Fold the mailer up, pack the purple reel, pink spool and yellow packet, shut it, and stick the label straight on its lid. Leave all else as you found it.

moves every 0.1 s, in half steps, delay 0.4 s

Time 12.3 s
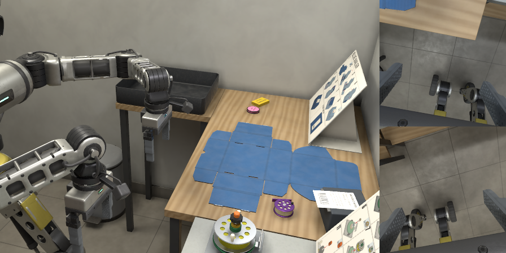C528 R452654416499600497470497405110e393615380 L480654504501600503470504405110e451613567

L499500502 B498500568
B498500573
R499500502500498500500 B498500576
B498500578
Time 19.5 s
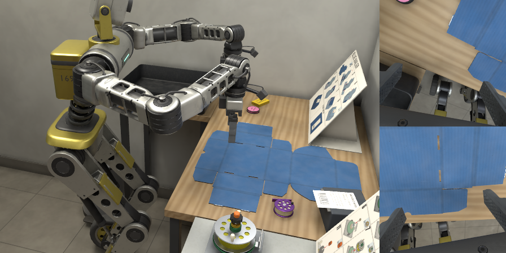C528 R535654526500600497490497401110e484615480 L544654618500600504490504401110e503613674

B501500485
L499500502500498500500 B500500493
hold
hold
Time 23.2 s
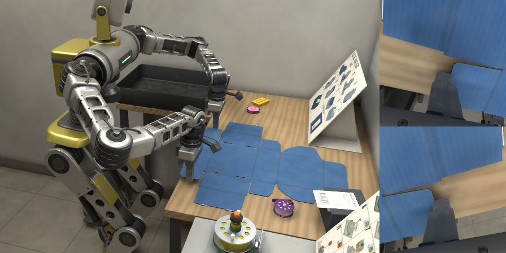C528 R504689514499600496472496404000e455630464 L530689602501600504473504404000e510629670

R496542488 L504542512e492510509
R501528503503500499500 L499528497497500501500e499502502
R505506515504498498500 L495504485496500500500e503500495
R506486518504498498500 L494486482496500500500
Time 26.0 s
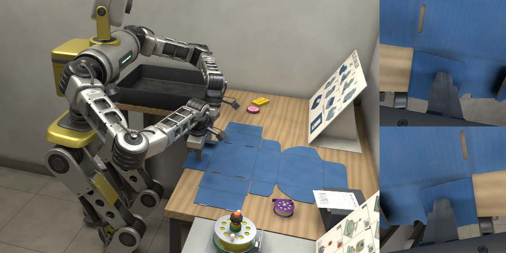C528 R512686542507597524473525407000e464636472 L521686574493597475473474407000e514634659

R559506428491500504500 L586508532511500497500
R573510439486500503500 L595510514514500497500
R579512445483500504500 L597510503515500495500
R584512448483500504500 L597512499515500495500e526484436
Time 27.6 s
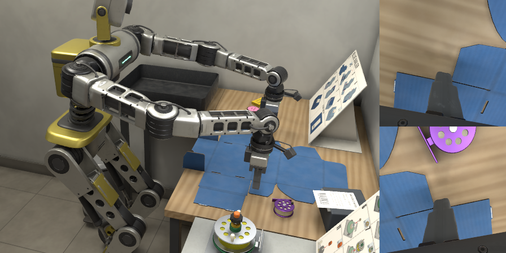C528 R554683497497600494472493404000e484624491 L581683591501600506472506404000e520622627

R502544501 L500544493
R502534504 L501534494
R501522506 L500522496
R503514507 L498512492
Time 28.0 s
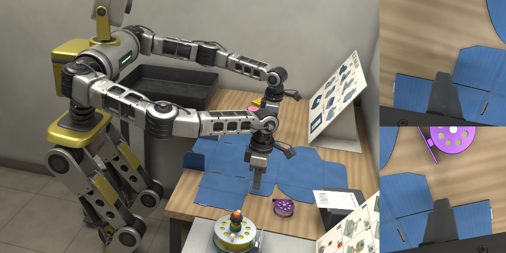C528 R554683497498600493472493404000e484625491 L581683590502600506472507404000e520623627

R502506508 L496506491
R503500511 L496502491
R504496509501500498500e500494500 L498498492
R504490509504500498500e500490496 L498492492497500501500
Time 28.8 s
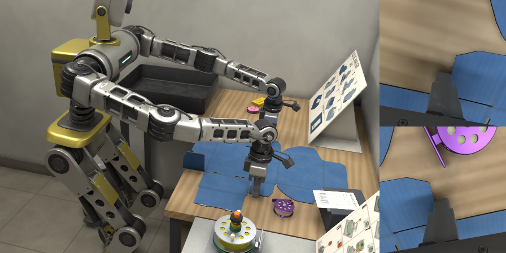C528 R555692499498600493472492404000e485628494 L581692588502600507473507404000e518627621

R504474512509498496500 L497474489490502501500
R497504489 L504504512
R493532477 L507532523499500502500
R494544480 L505544519
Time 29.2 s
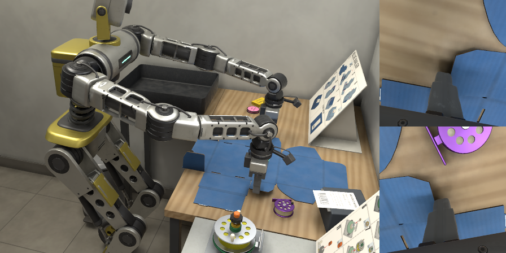C528 R555688499499600497472497404000e484626492 L580688587501600503473503404000e519625624

R498536496502500501500 L501536503499500502500
R504514512503500499500 L497516489496500502500
R506494518504500498500 L494492482494500501500
R504480517506502499500 L496478483496500500500
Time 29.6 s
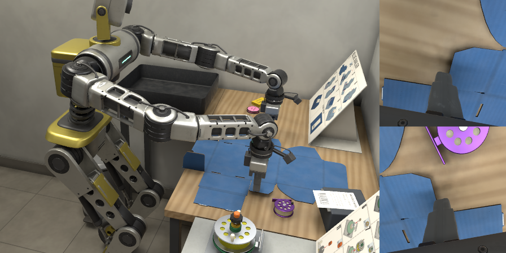C528 R555687498501600501473501404000e483627490 L581687589500600499472499404000e519625627

R506470520507500497500 L495470478494500499500
R508464529507498493500 L492464471490500496500e507484528
R513462541507500488500e492488483 L487462459487502494500
R515464552508500484500e492490483 L484466450484502492500
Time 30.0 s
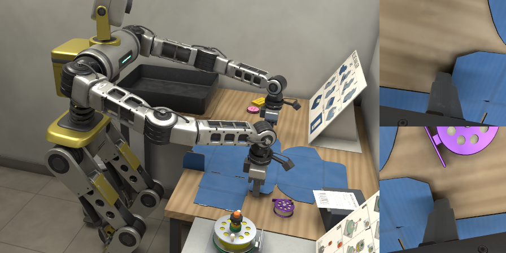C528 R555692499501600503473503404000e483629491 L580692588499600497472497404000e519627625

R515476559509500485500e495496490 L482476442484500492500
R515488559511500486500 L484488443483500494500
R514490549511500483500 L487490449483500494500
R513494543509500485500 L487494457484500492500
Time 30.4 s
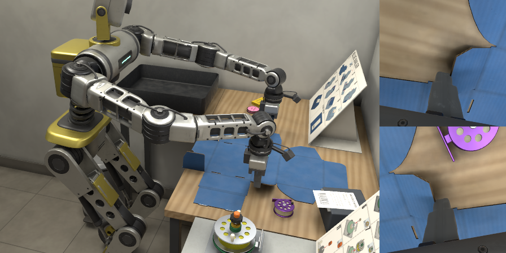C528 R556683502506600506472508404000e482626488 L579683584502600492472493404000e520624630

R513506541510500487500 L487504459485500493500
R513514541511498490500 L489514460488500497500
R511522540 L489522460491500499500
R510528537501500498500 L490530463
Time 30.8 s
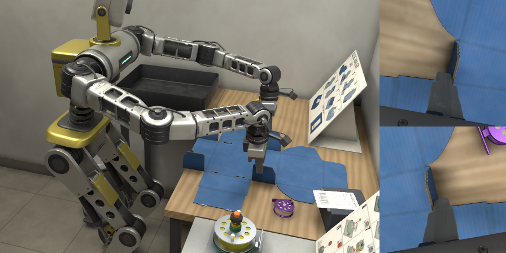C528 R559679513516598512473516405000e480626486 L576679574507598481472484405000e520625634

R509534531 L491534469
R507536523 L493536477
R503530514 L495530485
R503520507 L497520493
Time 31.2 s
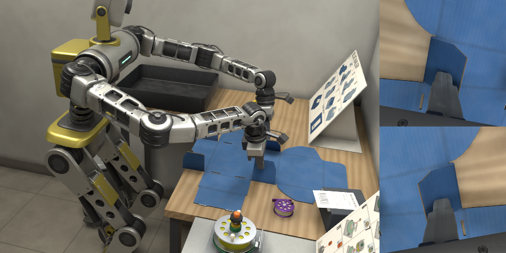C528 R561681522524595519476525406000e481630488 L574681564511595471471475407000e519628633

R500500500 L500498500
R498474492 L502474508
R493450477497500501500 L507450523503500499500
R488438462492502502500e493462472 L512438538508500498500e509462527
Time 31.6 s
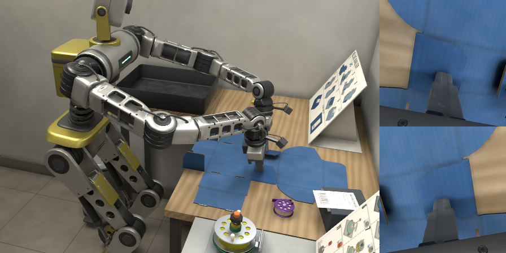C528 R563689528525595519475525406000e482633492 L572689558511595471471475408000e518632628

R476450443492502502500e481466458 L510450560509500496500e508466547
R456476426496500502500 L501478585506500499500
R440498418496500507500 L494500602508500503500
R432508420491500511500 L487506605513500506500
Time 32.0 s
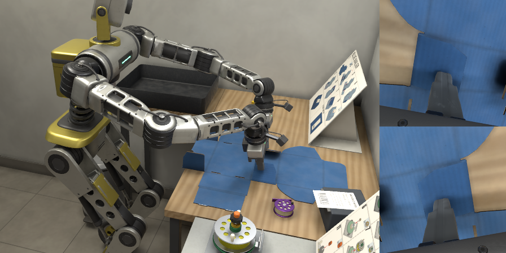C528 R563684526524595518476524406000e482631490 L572684560511595472471476407000e519630630

R428512423489500514500 L480512605517500506500
R423516422487500518500 L477516606521500508500
R422516424486500519500e456488461 L475516605523498509500e487488555
R424514425486500519500 L475514605524498508500
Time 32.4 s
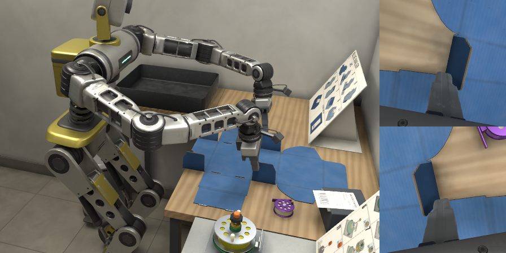C528 R556677513523596514474520405000e474627478 L573678575512596476471481406000e519626645

R428512427484502518500 L476512600522500506500
R431512434485502517500 L477512594519500507500
R451510453490500513500 L483508565515500507500
R479504480 L492504528
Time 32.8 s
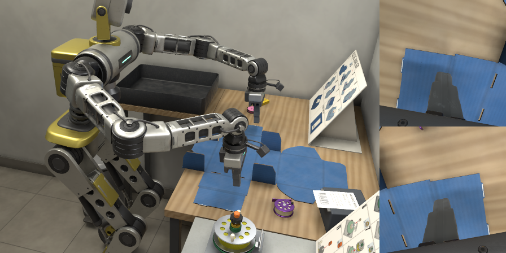C528 R537681494510599503473506404000e463626468 L568681601507599492472494404000e516625659

hold
hold
hold
hold
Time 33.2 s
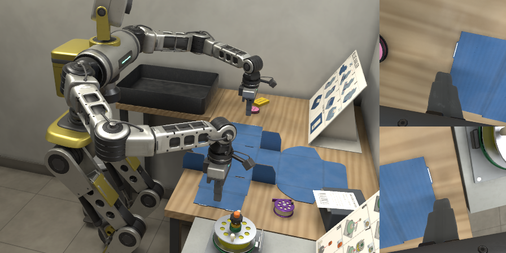C528 R523683481499600493472493404000e455625462 L563683620502600506472506404000e512624668

R499522502 L498522499
R499544502 L497544498
R501544503 L496544495
R501530503 L498530496
R501518506 L499518494
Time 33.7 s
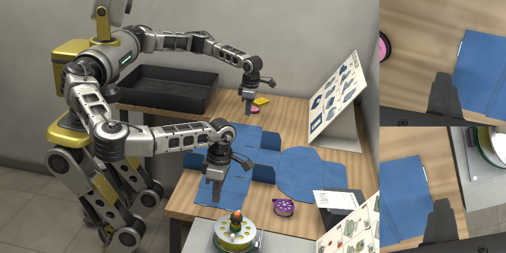C528 R523683480498600493472493404000e455624462 L563683621502600507472507404000e512624669

R502510508 L498510492
R504504509 L497504489
R503500511 L497500489
R500494507502500501500 L497492493497500501500
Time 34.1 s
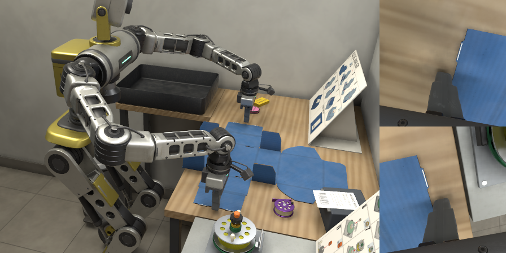C528 R523691481498600493472493404000e455628463 L563691620502600507472507404000e512627668

R502486508506498499500 L498486492494500501500
R504476509508498498500 L497476489492500502500
R504468512509500496500 L496468488491502504500
R506462518512500496500 L494462482489502503500
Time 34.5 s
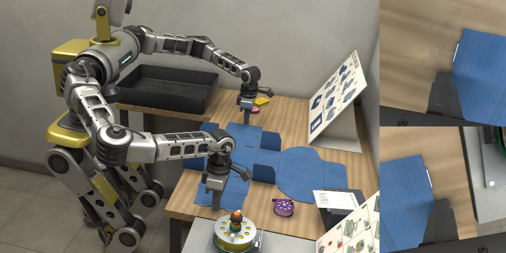C528 R523692482498600493472492404000e456629464 L562693619502600507472507404000e512628667

R507458523512500496500e500482496 L493458477489500503500e500482504
R508458529511498497500 L492458471489500503500e504478500
R510460534511498497500 L490462466489502503500e505486496
R511466542512498496500 L490466459489502503500
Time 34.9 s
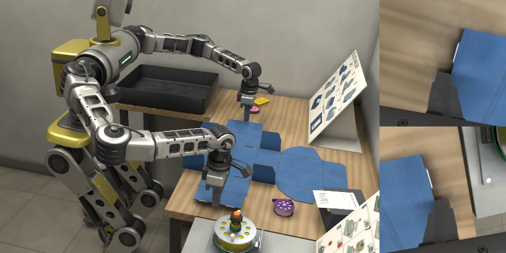C528 R523688483499600496472496404000e455627463 L562688618501600503473503404000e512627668

R513474541509500496500 L489472460489500503500
R504498509 L497498489
R493524477500500500500 L507524523500502500500
R489540458496500502500 L513540541506502499500
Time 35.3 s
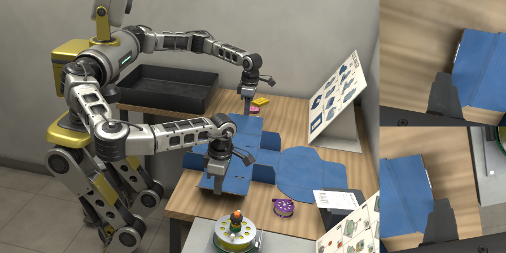C528 R524680486500600502472502404000e455624463 L561680615499600498473498404000e512623668

R489538458494500501500 L508544545506500499500
R495488478498500499500 L472524546
R501436506506500499500 L433500541503500499500
R513434551514500497500 L413490526
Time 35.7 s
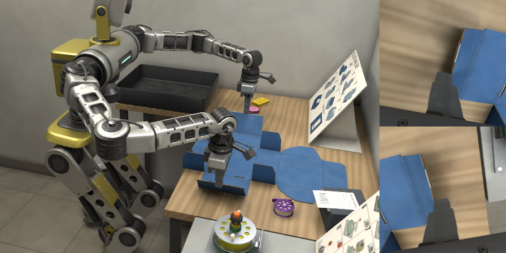C528 R525678489502600506472506404000e455624462 L560678612498600494472493404000e512623669

R524464587519500495500e527496514 L409490507502500501500
R530480603523500493500e531504519 L415492478502500504500
R531486606526500492500e531510522 L421492453503500507500
R530496608525500494500e534516525 L425492439503500507500
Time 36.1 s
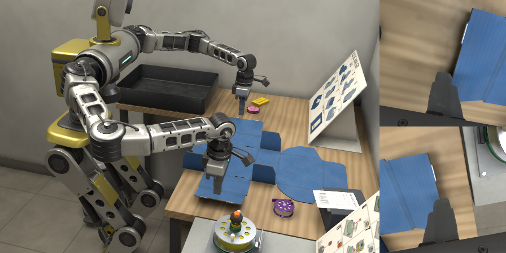C528 R524675484502600506472506404000e453623461 L554683622499600497472497404000e507624677

R531504606523500493500e536520529 L427494439504500505500
R530516603523500493500e533522530 L428494437504500505500
R530528601523500493500e531530533 L431498434504500505500e531504453
R528534599523500493500 L437506431
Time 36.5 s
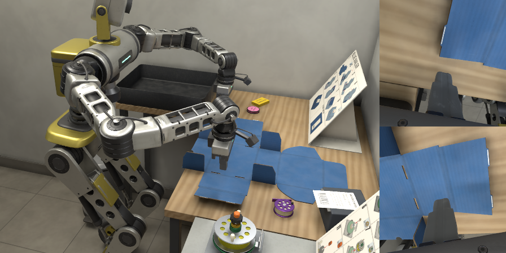C528 R530669505507597522473523407000e460624465 L536681618498600498472498404000e503624682

R528534599520500494500 L442512431501500503500
R529534598520500494500 L448518435
R530534596521500492500 L461518445
R525532588520500494500 L479510469
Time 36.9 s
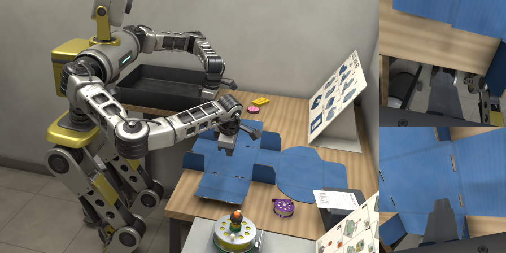C528 R536673528511592539474540412000e467629472 L520680604494600502472500404000e509626674

R520526574516500493500
R513514541509500496500
R504504512 L500500500
L498500499
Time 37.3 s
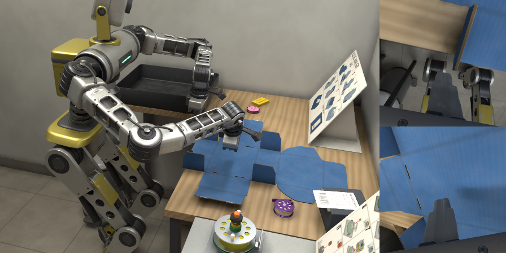C528 R542679548514585551476553419000e474638482 L509683591493600502472500404000e514630661

hold
R501504503
R505522522e509502515 L503502499
R511540540 L506502499
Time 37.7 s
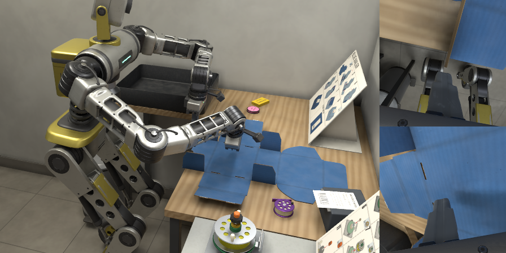C528 R546684560516579559478561424000e476642488 L508683589493600502473500404000e514630660

R510536530 L508502498
R504526509 L509502496
R500518500 L513500494
R500514500 L515498495
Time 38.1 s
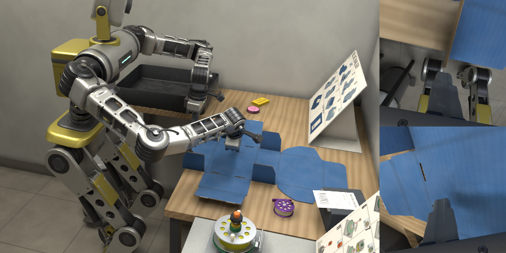C528 R546686562517579559478562424000e477642490 L508684588493600502472500404000e514630659

L515492495
L517482496499500497500
L522476495
L529472492499500494500
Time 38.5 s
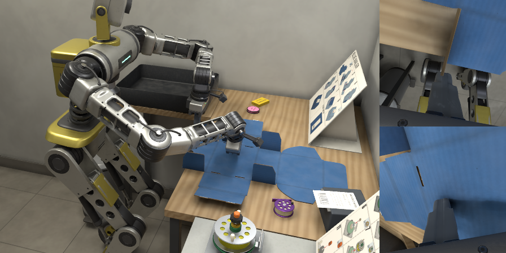C528 R547691566517579560479562424000e478644494 L510684588493600502472500404000e515630659

R497514501 L537470490499500494500
L541472487499500494500
L547476484497500493500
L553482483497498493500
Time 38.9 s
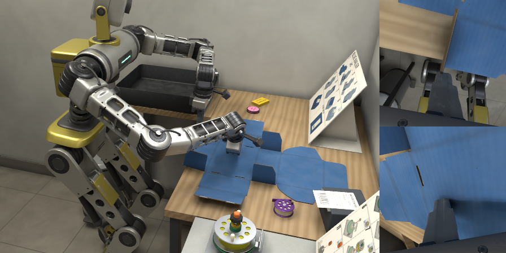C528 R548691566518578560479562425000e478644494 L513680587494600502472500404000e515629658

L554492484497498493500
L553500483497500493500e506488487
L550506484
L549514486498500496500
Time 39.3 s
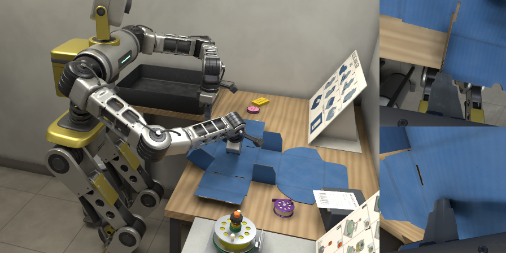C528 R548691566518578559479562425000e478645494 L520674585497600501472500404000e517625656

L546520486498500496500
L538520488499500497500
L506508499
L484490507
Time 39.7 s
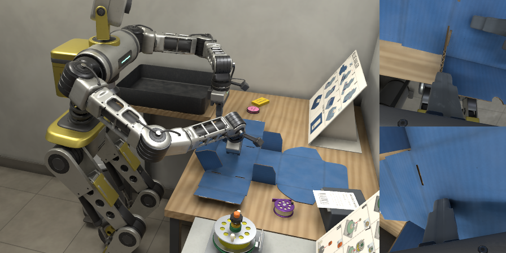C528 R548691566518578560479562425000e478645494 L532671581501600500472500404000e518622652

L513470498499500494500
L559458485496500488500
L586472475495500485500
L594492473497500486500
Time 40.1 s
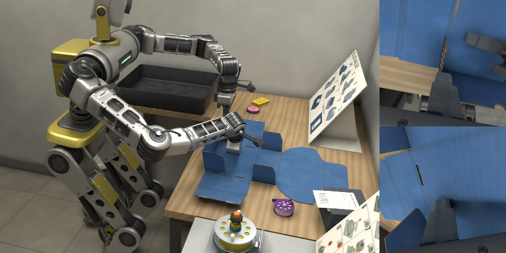C528 R548691566518578560479562425000e478645494 L536672579503600499472500404000e519623650

L597506473497500489500
L597510473497500489500e504492451
L597510473496500488500e504492444
L597508473496500488500e500494439
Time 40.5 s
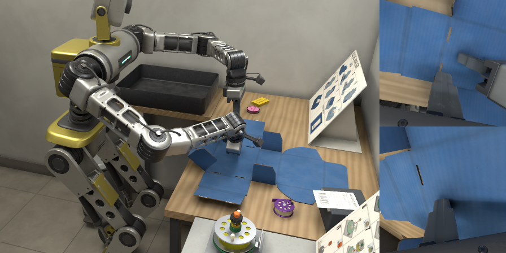C528 R548691566518578560479562425000e478645494 L549665576511599497472500404000e520619647

L597512473496500488500
L592516472497500486500
L575524478497500486500
L559532485497500489500
